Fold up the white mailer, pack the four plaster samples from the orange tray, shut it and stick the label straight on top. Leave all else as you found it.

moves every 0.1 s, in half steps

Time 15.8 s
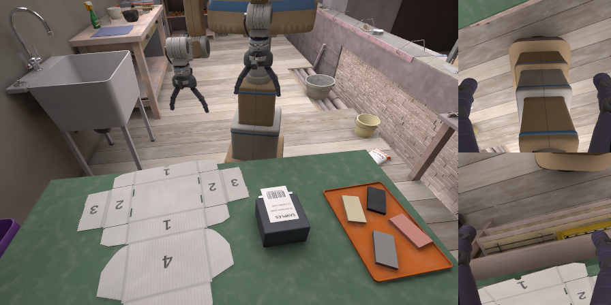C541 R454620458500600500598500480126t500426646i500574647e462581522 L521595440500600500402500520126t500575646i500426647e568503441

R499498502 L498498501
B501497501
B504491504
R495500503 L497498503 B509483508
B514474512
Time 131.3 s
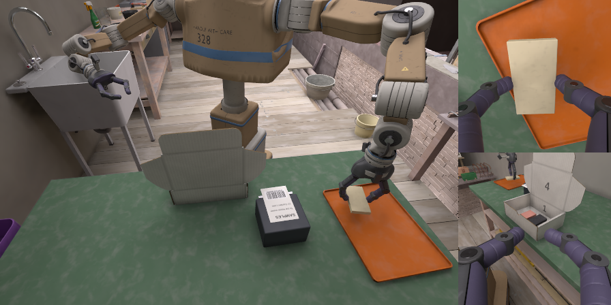C541 R403591438578525443441501419022t500480646i500519647e369569531 L586636354500600500599500485043t500530646i500470646e601540399

hold
hold
L489448509
L473408519500498500500
L441424543500496500500
L410466562500494500500
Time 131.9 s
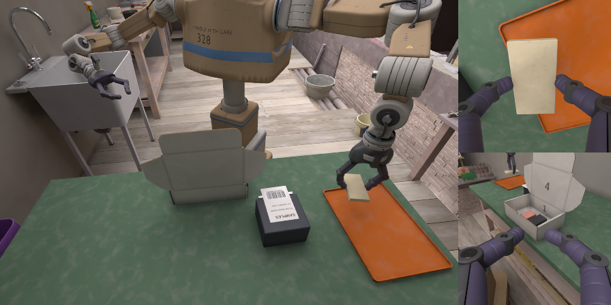C541 R403591438578525443441500419022t500480646i500519647e369569531 L580624358500600500599500487043t500530646i500470646e604536402

L394490572500492500500
L389496575502492501500
L389498577502492501500e457490470
L391498575502492501500e442480463
L389498577501490502500e426480461
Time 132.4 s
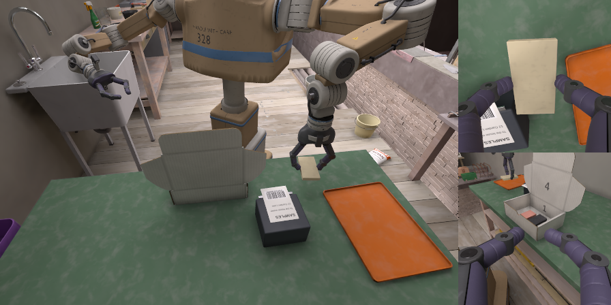C541 R403591438578525443441501419022t500480646i500519647e369569531 L551623376501600499600499494043t500530646i500470646e596534397

L392498573501492502500
L385500567501492502500
L382500556502492501500
L375498539502490501500e371490471
L370498521501492502500e364480486
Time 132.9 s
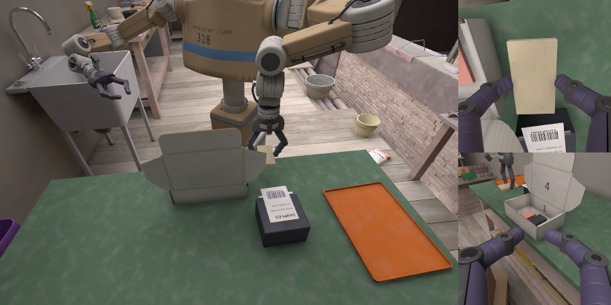C541 R403591438578525443441501419022t500480646i500519647e369569531 L521624391501600500600499502043t500530646i500470646e568532387

L374498501501492502500e373486499
L374500489499492502500e379500507
L383518485499492502500e385518515
L402542485499494502500
L440580490
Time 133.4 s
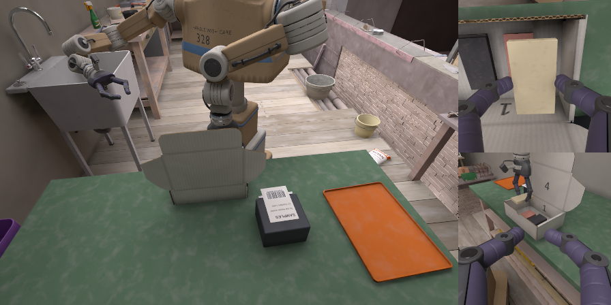C541 R402591438578525443441501419022t500480646i500519647e369569531 L490629389501600501600499509043t500530646i500470646e537534389

L480604496
L504580499
L509542499
L507514498
hold
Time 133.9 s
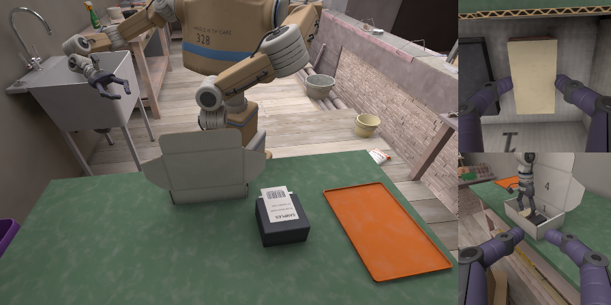C541 R403591438578525443441501419022t500480646i500519647e369569531 L487645388500600501600500509043t500530646i500470646e532545391

L504498501
hold
Lt500492498i500513497
L504500501t500497499i500504499
Lt500501500i500499500
L504498501t500503500i500497500
L504488501t500505500i500495500
L502452501t500506500i500495500
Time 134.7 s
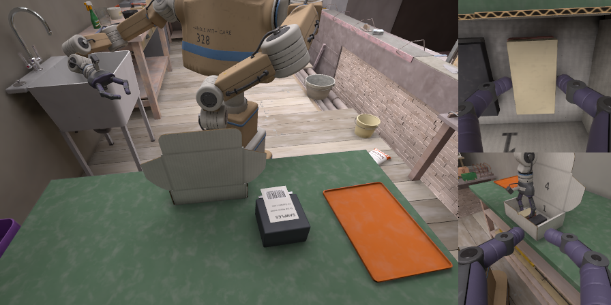C541 R402591438578525443441501419022t500480646i500519647e369569531 L487645388500600500600500509050t500533646i500467646e532545391

L504414501501498502500t500501500i500499500
L518398503506488508500t500494500i500507500
L536402505513474519500t500496500i500504500
L556426507524458532500t500499500i500501500
L570448511529446540500t500495499i500506499
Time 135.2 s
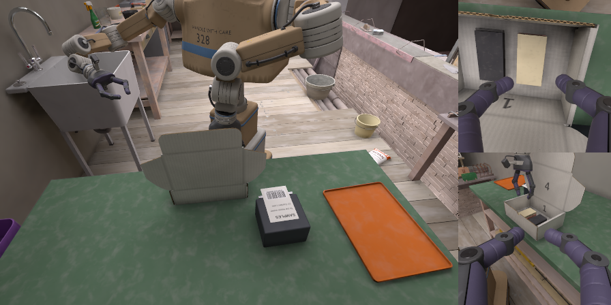C541 R402591438578525443441501419022t500480646i500519647e369569531 L492623389486599507596511526047t500532646i500468646e553535386

L578460513533440543500t500499500i500500501
L573466514532442545500t500496499i500506499
L561472512528450538500t500501501i500499501
L550478509522460530500
L527486506513478519500
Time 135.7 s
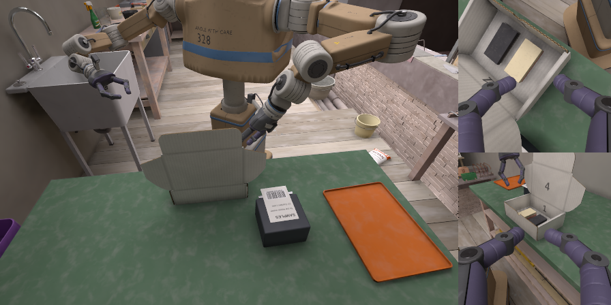C541 R403591438578525443441501419022t500480646i500519647e369569531 L508614392448584514565528571042t500530646i500471647e596542396

L511494504i500499500
hold
hold
hold
hold
L501498502
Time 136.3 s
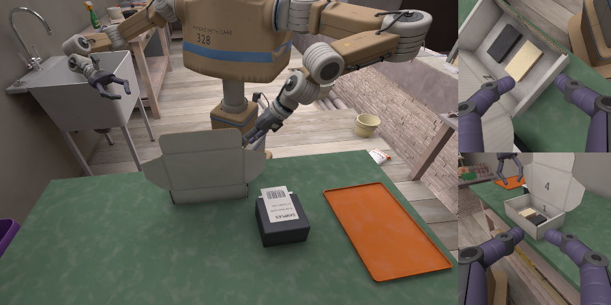C541 R403591438578525443441501419022t500480646i500519647e369569531 L509614393444582514562529573044t500530646i500470647e599543399

L501500502
hold
hold
hold
B501499503
B503496512
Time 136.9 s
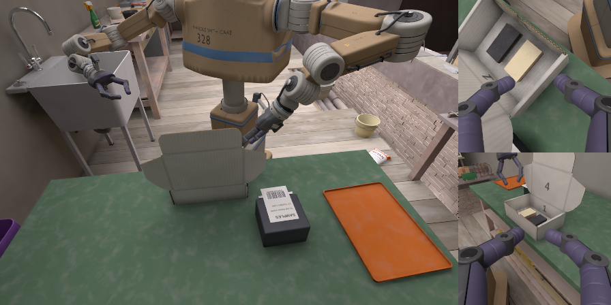C541 R403591437579525444442500419022t500480646i500519647e369569530 L510614393444582514561529574044t500530646i500470647e599543399

B506492525
B510487539
B513483551
B516480562
B519478570
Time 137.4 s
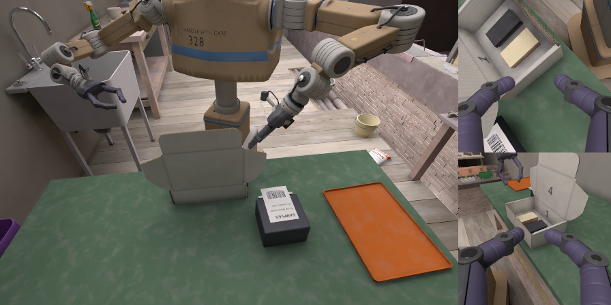C541 R405591420587525458457501410022t500480646i500519647e357569508 L518614394443582504548529583044t500530646i500470647e604543413

B520477573
B521476578
B521476578
B521476577
B518478570
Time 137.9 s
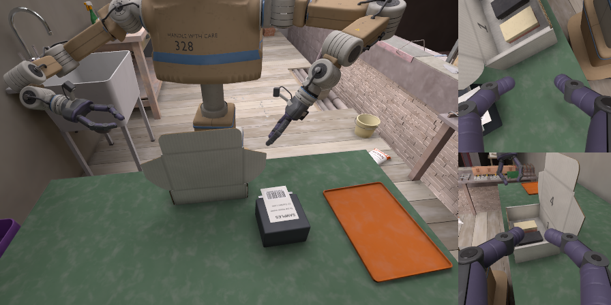C541 R414591392595525484483501401022t500480646i500519647e344569465 L530614398444582489523529593044t500530646i500470647e608543441

B517479565
B514482554
B511486543
L501494511500500500500 B507491529
B504495515
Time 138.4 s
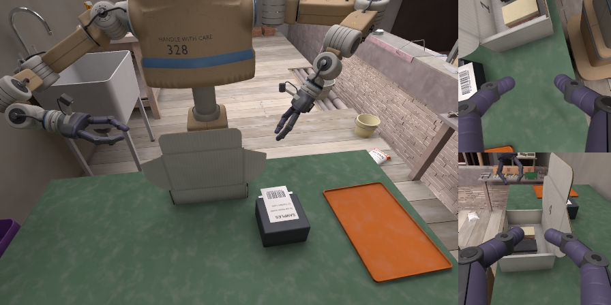C541 R423591379597525499499500400022t500480646i500519647e342569436 L536614404446582480508529595044t500530646i500470647e607543460

hold
hold
hold
hold
L499498502
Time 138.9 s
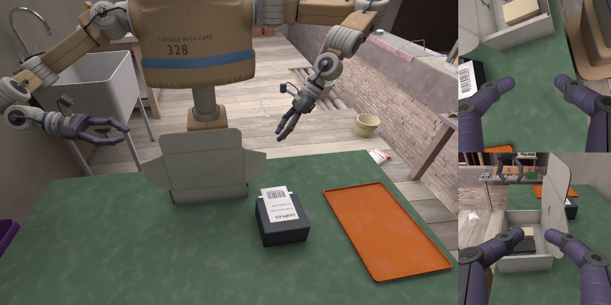C541 R423591378597525499499500400022t500480646i500519647e342569434 L536614403446582480508528596044t500530646i500470647e606543460

hold
hold
hold
R504496501 L501498498501498502500
R523494486500498500500 L500496479503490518500
R549492469502496501500 L498496453506478535500
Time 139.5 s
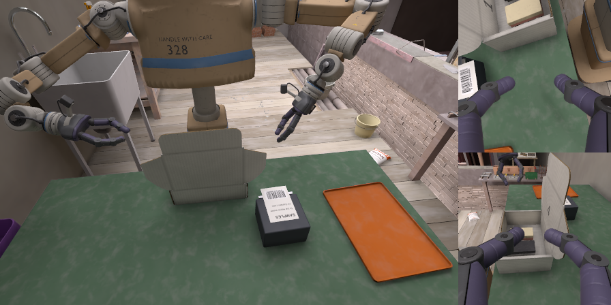C541 R425591377597525500500501400022t500480646i500519647e344569432 L536614401443580479504528596044t500530646i500470647e606543460

R574490449502494501500 L499498427511468554500
R592488440502494501500 L500496410512460564500
R602488446500494500500 L501496402512458569500
R608488462499496502500 L499496399511460568500
R609492485 L496496396501468557500
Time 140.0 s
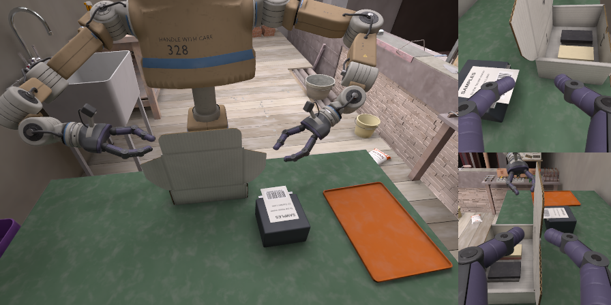C541 R448589364597525506505502400022t500480646i500519647e363567413 L535613377418544464463507593044t500530646i500470647e603555455

R610496502500500500500t500506500i500495500 L489494394494476546500
R591498511 L460494412493486531500
R566498510t500506500i500494500 L435496438493492517500
R534498506t500506500i500494500 L447496469494496506500
R511498505t500506500i500494500 L476496490
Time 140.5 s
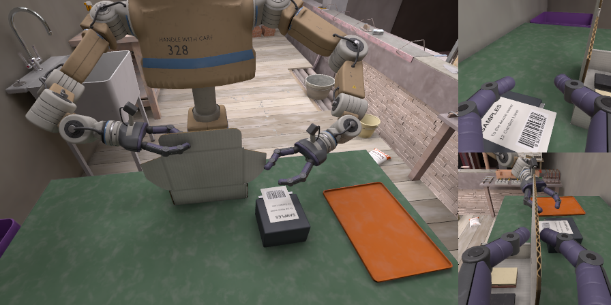C541 R470589364597525506506502400008t500488646i500513647e375571409 L526612357414522453452500588044t500530646i500470647e592569444

R503498505t500506500i500494500
R503496505t500505500i500494500
Rt500505498i500493497
R503498503t500514492i500479488
Rt500522486i500467478
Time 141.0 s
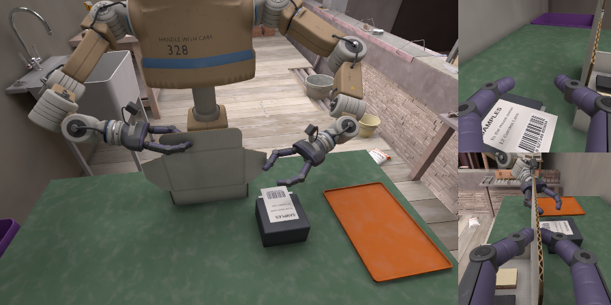C541 R470589364597525506506502400000t500493646i500508647e376571409 L526612357415522453452500588044t500530646i500470647e591569444

R499500504t500524484i500465475
R499500504t500524485i500464476
R497504503
R496514505
R498524506
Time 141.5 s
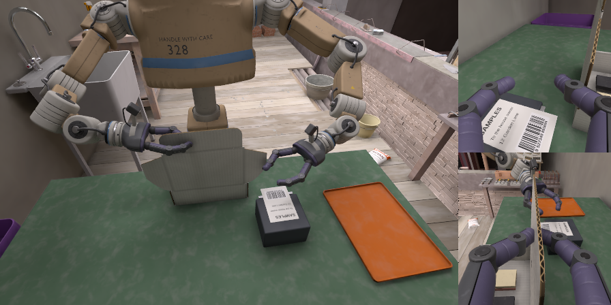C541 R471589364597524506506501400000t500495645i500507646e376572410 L526612357415522453452500588044t500530646i500470647e591569444

R496526505
hold
hold
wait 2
L498496499
hold
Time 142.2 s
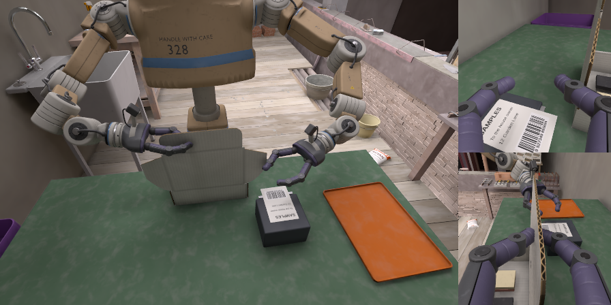C541 R471589364597523506506501400000t500495645i500507646e376572410 L526612357415522453452500588044t500530646i500470647e591569444

L498496499
hold
L498496501
L498496501
L497496518e510492507
L496496547
R498524508 L484494566500506500500
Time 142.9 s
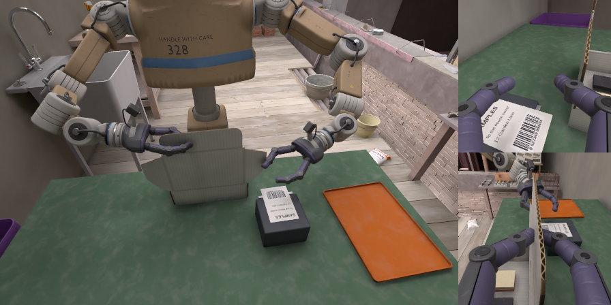C541 R471589364597523506506501400000t500495645i500507646e376572409 L525612361415522452451501587043t500530646i500470647e594568447

L464496564502520501500
L445496548502534501500t500502500
L435498526500542500500t500503500
L433498509500540500500t500504500
L432496498500534500500
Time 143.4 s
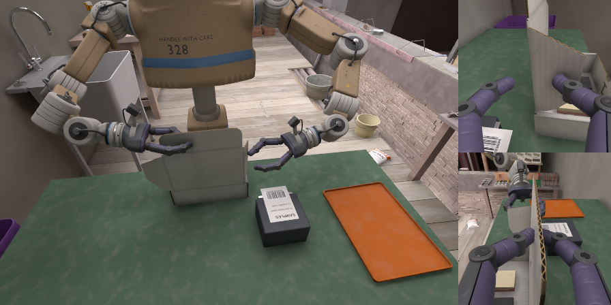C541 R471589364597523506506501400000t500495645i500507646e376572410 L513612371405522477477500597041t500528645i500470647e590566441

L434496505500524500500t500497501i500505500
L439496521500512500500t500497501
L449498522t500496501i500505500
L461498503t500495500i500501500
L464498487t500496499i500510498
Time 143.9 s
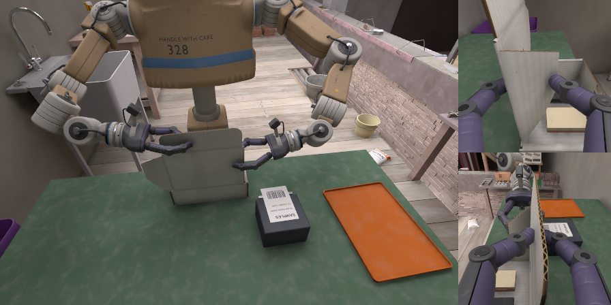C541 R471589365597523506506501400000t500495645i500507646e376572410 L500611374403521488487500599036t500523646i500470647e583567435

L472498481t500488496i500526492
L482498482t500481491i500536484
L488498484t500480490i500534484
L491498489t500481491i500530486
L494498494t500487495i500524489
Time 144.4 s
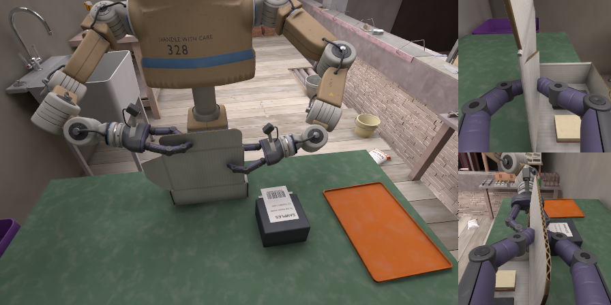C541 R471589364597523506506501400000t500495645i500507646e376572410 L496612369403521488488500599003t500509640i500490641e578568431

L493496496t500486495i500523490
L491498495t500484493i500523489
Lt500483492i500524488
L490500497
hold
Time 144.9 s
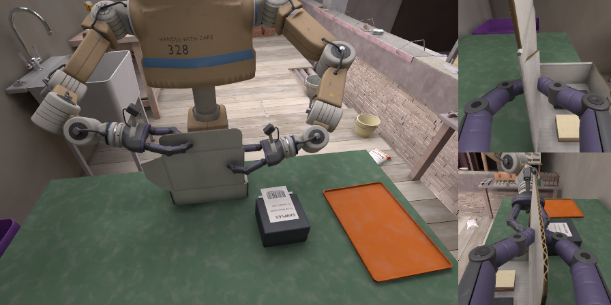C541 R471589364597523505505501400000t500495645i500507646e376572410 L497612368403521488488500599002t500509642i500490642e577568430

hold
L490500499
R498524508486500504500 L492500500
R498522508458498502500 L494502500
R499520510438496498500 L494510500
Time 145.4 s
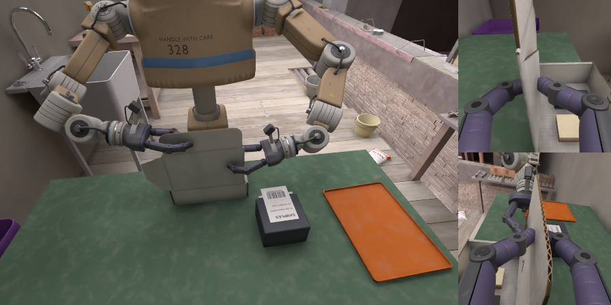C541 R471589364597523501506481402000t500495645i500508646e374573411 L497612368403521488488500599002t500509642i500490642e577568430

R498520514436498497500e471522525 L493522502
R497520516442500497500 L494528505
R497518516444500498500 Li500527486
R497518518432498496500 L494526505
R497520522410498493500
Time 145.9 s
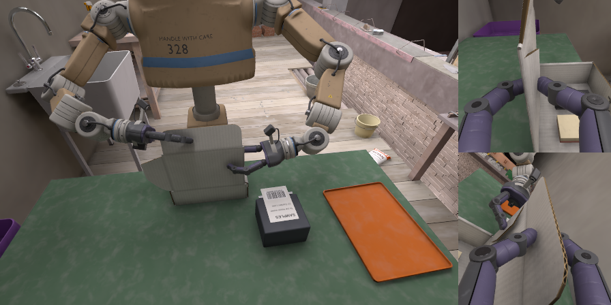C541 R470590368598515491504429429000t500496644i500509647e367579418 L497612368403520488488501599002t500509642i500490642e576569430

R496524528396500491500
R496526528392500492500
R497530524392500492500
R497532516394498491500
R497534510394498491500
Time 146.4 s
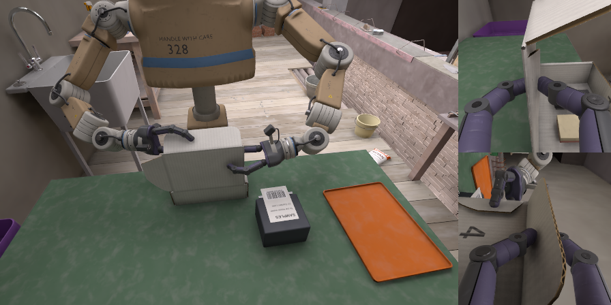C541 R470596373599494487496401516000t500496644i500509647e364587427 L497612368403520488488501599002t500509642i500490642e577569430

R499536502397500489500
R498526499437500493500t500512494i500479490
R499506502501500502500t500499500i500499500
R496488505558500507500t500498500i500502500e477492508
R494476505593502510500t500496500i500504500
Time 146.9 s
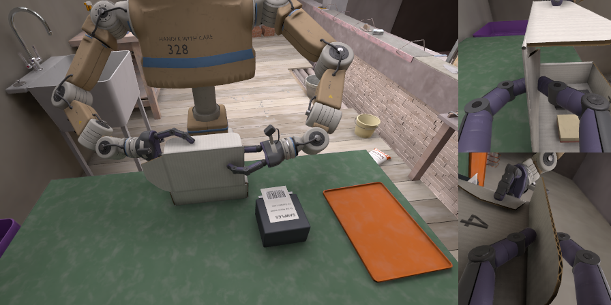C541 R469598373599491488495403524002t500494645i500512648e366588426 L497612368403520488488501599002t500509642i500490642e577569430

R482470499607502512500t500489500i500509499
R459470492609500513500t500478501i500520498
R429474487603500511500t500480501i500521498
R400482484594502508500i500513499
R385494479590506507500i500502500
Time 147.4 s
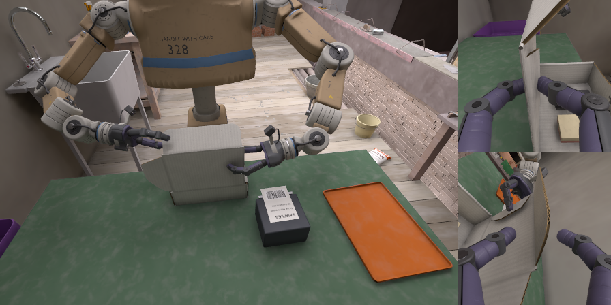C541 R453593370598514488503422438046t500470646i500533646e356580427 L497612368403520488488501599002t500509642i500490642e577569430

R385510471591516503500
R394522463590526498500
R400534459593532497500
R420546446580534493500i500499500
R449560428559534491500
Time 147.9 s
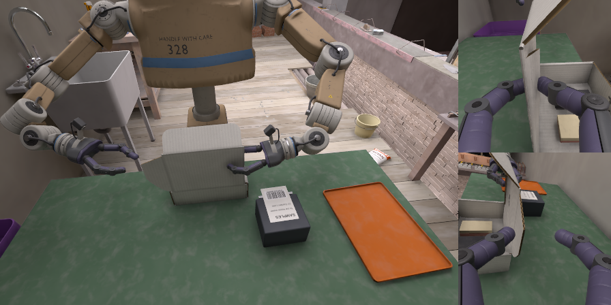C541 R429602358595523478481487403044t500470646i500531646e350575429 L497612368403520488488501599002t500509642i500490642e577569430

R496560430534526492500
R545550449517518493500
R557534471506512495500
R535516490
hold
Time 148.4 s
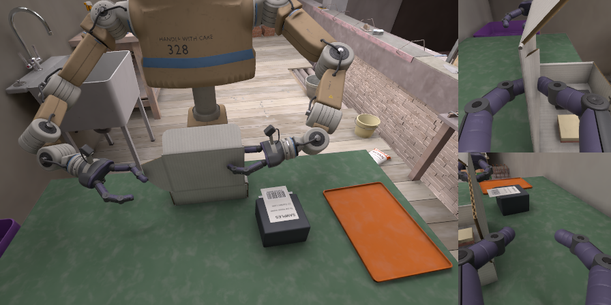C541 R436612348593522470469500405044t500470646i500530646e360581424 L497612368403520488488501599002t500509642i500490642e577569430

R499498502
hold
hold
hold
R498500499
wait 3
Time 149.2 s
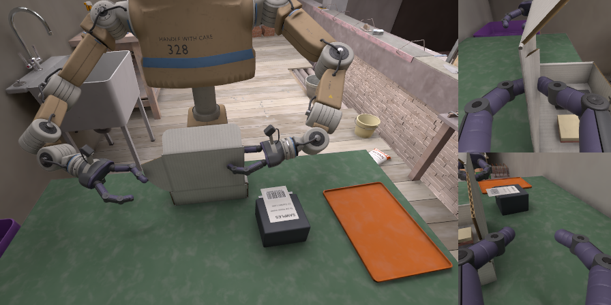C541 R436612348593522469469500405044t500470646i500530646e361581424 L497612368403520488488501599002t500509642i500490642e577569430

R496496532
R495496563500498500500e458514550
R509496574500486500500
R531498564500472500500
R551498545501462498500t500497501
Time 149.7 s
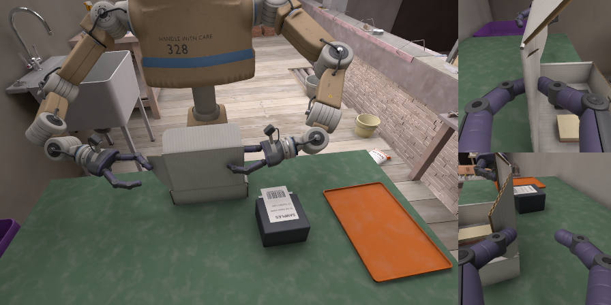C541 R438612361595522478478499403042t500472646i500530646e355582429 L497612368403520488488501599002t500509642i500490642e577569430

R560500531502458499500
R564498516502462501500t500496501
R564498511499470502500t500503501i500496501
R556498523499482502500t500504500i500496500
R548498534t500505500i500495500
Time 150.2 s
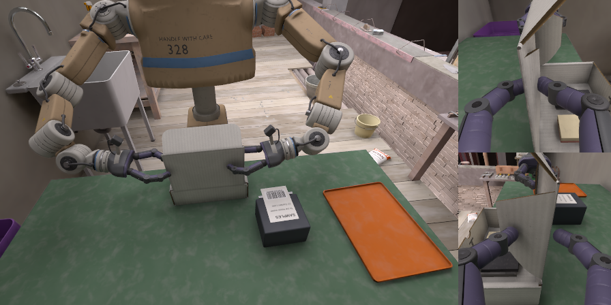C541 R454612368597522506506500400037t500475646i500528647e369576415 L497612368403520488488501599002t500509642i500490642e577569430

R538498520t500505500i500498500
R534498500t500499500i500499500
R531498488t500507498i500482496
R524498482t500515494i500468488
R515498484t500513495i500476492
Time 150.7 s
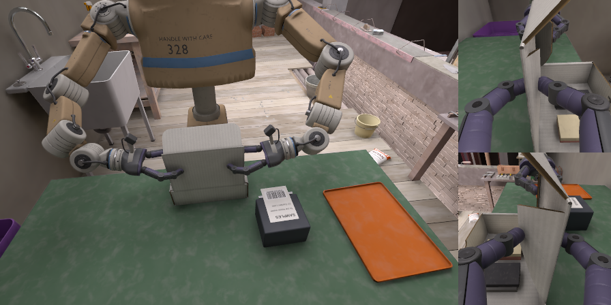C541 R461612367597523507507500400021t500483644i500521644e374577413 L497612368403520488488501599002t500509642i500491642e577569430

R512498489t500514495i500480493
R506498494t500511496i500484495
R506498495t500511496i500485496
R505496497t500511496i500485496
R505498497t500513495i500484495
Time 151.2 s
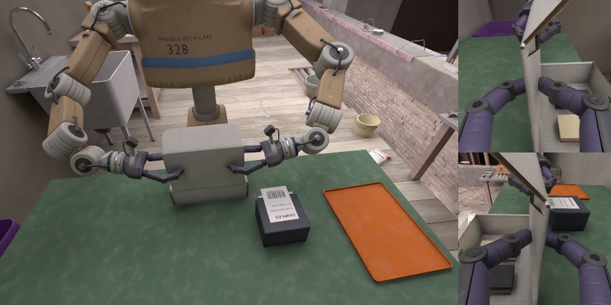C541 R462612365597523507507500400003t500491642i500511642e377575411 L497612368403520488488501599002t500509642i500491642e577569430

Rt500515494i500482494
R506500502t500512495i500486495
R503498503t500504498i500495498
R501498504t500499500i500501500
R494498505t500496500i500503500
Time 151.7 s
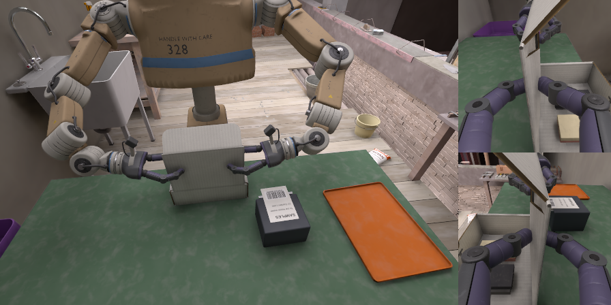C541 R462612365597523507507500400005t500490643i500512643e377575411 L497612368403520488488501599002t500510642i500491642e577569430

R484496505t500495500i500504500
R469496505t500478501i500520502
R451496502t500473501i500525502
R426490496t500474500i500521502
R416478489504500501500t500487500i500508501
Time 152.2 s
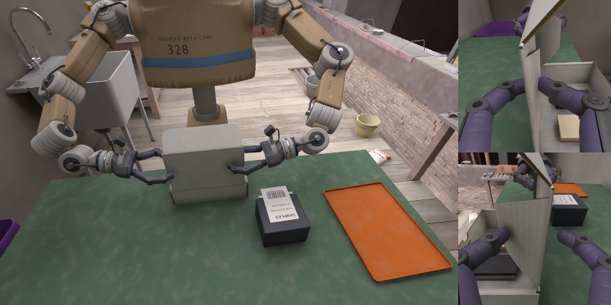C541 R453611365597523507507500400059t500461645i500536645e371574413 L497612368403520488488501599002t500509642i500491642e577569430

R443454481524496510500t500501501i500500501
R484434476546490520500t500506501e559396437
R507418471557490526500t500506501e592380432
R507420469554492527500e604398453
R508424473551492526500e601430470
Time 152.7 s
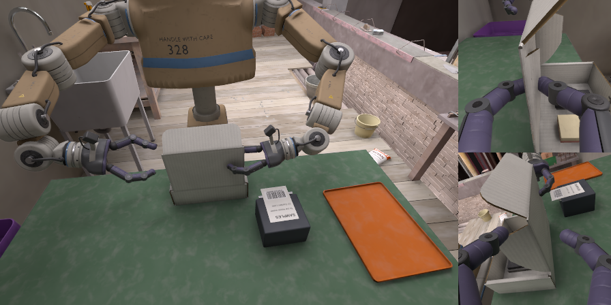C541 R446596359592532522509538408057t500463646i500536646e384551401 L497612368403520488488501599002t500509642i500491642e577569430

R533446487532492518500
R566478503512496508500
R593500516
R600506522
R568504517
